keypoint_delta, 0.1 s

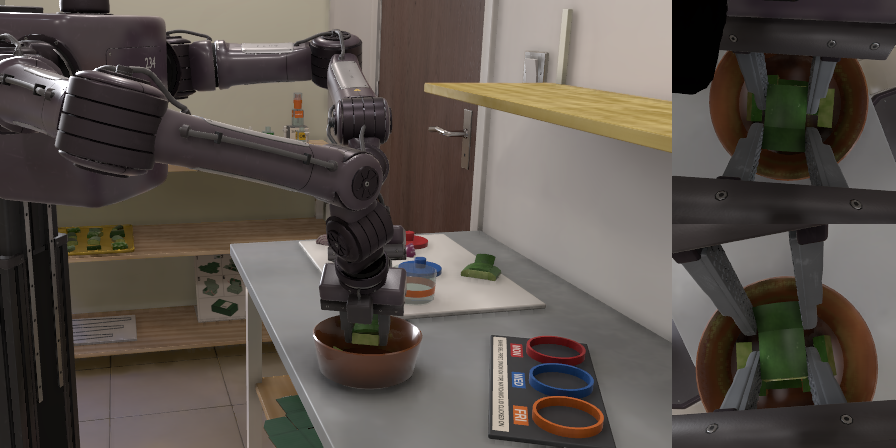R 52 430 1032, 9 87 49, 99 0 -17, 38. L 57 409 1072, 4 93 -37, -98 11 16, 37. Base. Camera 490, 1 25 97, 100 -2 0

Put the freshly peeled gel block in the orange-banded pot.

R496501484506500498496501499 L491496508527500494513493498 B500500500
